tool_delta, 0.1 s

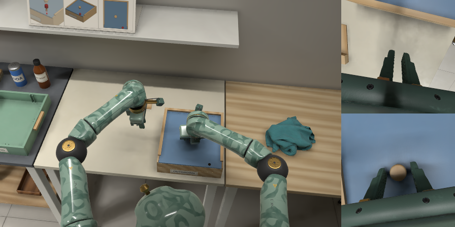R 104 1116 812, -1 92 40, 100 -1 5, 46. L -96 1063 842, 9 99 14, -11 15 -98, 15. Base. Camera 1213, 1 77 64, 100 -2 0

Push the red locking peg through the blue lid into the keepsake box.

R501500495500499500500 L497501501499500498500
